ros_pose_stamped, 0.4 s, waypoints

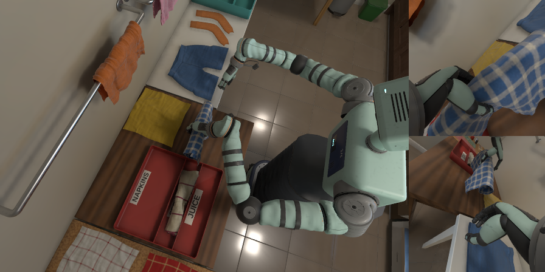R 588 -241 97, 0 0 -100, 47 88 0, 25, tips 13 20 104, 18 58 105, 3 58 105. L 638 55 127, 11 0 -99, -99 0 -11, 47, tips 14 -3 104, 16 -63 105, 2 -62 106. Base. Camera 559 425 1024, 4 -38 -92, -95 -31 8
right_pose: {position: {x: 0.5878, y: -0.2410, z: 0.0974}, orientation: {x: 0.242, y: 0.970, z: 0.000, w: 0.001}}
right_gripper: {position: 0.0253}
right_thumb: {thumb_x: 0.0131, thumb_y: 0.0204, thumb_z: 0.1043}
right_index: {index_x: 0.0178, index_y: 0.0584, index_z: 0.1049}
right_middle: {middle_x: 0.0033, middle_y: 0.0582, middle_z: 0.1050}
left_pose: {position: {x: 0.6380, y: 0.0554, z: 0.1269}, orientation: {x: -0.705, y: 0.707, z: -0.037, w: 0.039}}
left_gripper: {position: 0.0465}
left_thumb: {thumb_x: 0.0139, thumb_y: -0.0033, thumb_z: 0.1044}
left_index: {index_x: 0.0160, index_y: -0.0630, index_z: 0.1052}
left_middle: {middle_x: 0.0021, middle_y: -0.0618, middle_z: 0.1059}
base: {forward: 0.0000, left: 0.0000, turn_left: 0.000}

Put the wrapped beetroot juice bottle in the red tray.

right_pose: {position: {x: 0.5874, y: -0.2408, z: 0.0978}, orientation: {x: 0.242, y: 0.970, z: 0.000, w: 0.001}}
right_gripper: {position: 0.0248}
right_thumb: {thumb_x: 0.0130, thumb_y: 0.0207, thumb_z: 0.1043}
right_index: {index_x: 0.0175, index_y: 0.0589, index_z: 0.1050}
right_middle: {middle_x: 0.0032, middle_y: 0.0584, middle_z: 0.1051}
left_pose: {position: {x: 0.6370, y: 0.0551, z: 0.1282}, orientation: {x: -0.706, y: 0.707, z: -0.037, w: 0.035}}
left_gripper: {position: 0.0319}
left_thumb: {thumb_x: 0.0158, thumb_y: -0.0474, thumb_z: 0.0934}
left_index: {index_x: 0.0167, index_y: -0.0369, index_z: 0.0963}
left_middle: {middle_x: 0.0035, middle_y: -0.0437, middle_z: 0.0997}
